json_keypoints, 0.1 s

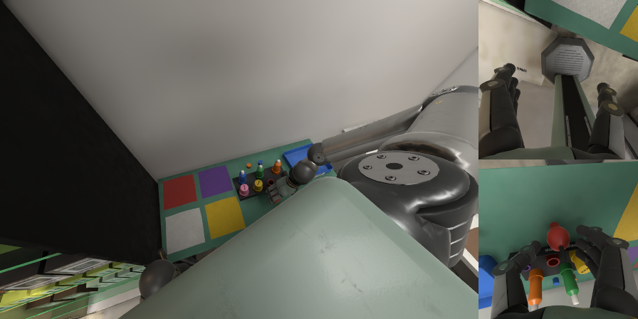R 277 -368 71, 15 14 -98, 24 95 17, 57, tips 0 -38 145, 23 36 147, 0 37 146, -23 36 147. L 211 105 102, 0 0 -100, 0 -100 0, 126, tips 0 76 145, 23 -74 147, 0 -74 147, -23 -74 147. Base. Camera 107 -47 806, 48 -32 -82, -55 -83 0
{"right": {"points": [258.3, -384.4, 188.3, 267.3, -404.7, 64.2, 286.1, -331.0, 77.6], "thumb": [0.0, -38.2, 144.9], "index": [23.0, 36.5, 146.7], "middle": [0.0, 36.7, 146.5], "ring": [-23.0, 36.5, 146.7]}, "left": {"points": [210.9, 105.0, 221.8, 211.0, 32.3, 101.6, 211.0, 178.4, 102.0], "thumb": [0.0, 75.7, 144.9], "index": [23.0, -74.1, 146.5], "middle": [0.0, -74.1, 146.5], "ring": [-23.0, -74.1, 146.5]}, "base": [0.0, 0.0, 0.000]}

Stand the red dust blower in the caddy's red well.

{"right": {"points": [258.5, -383.7, 173.7, 267.7, -404.1, 49.5, 286.6, -329.9, 63.1], "thumb": [0.0, -38.6, 145.0], "index": [23.0, 36.6, 146.8], "middle": [0.0, 37.0, 146.5], "ring": [-23.0, 36.6, 146.8]}, "left": {"points": [211.0, 105.1, 221.9, 211.0, 32.2, 101.8, 211.0, 178.3, 102.0]}}
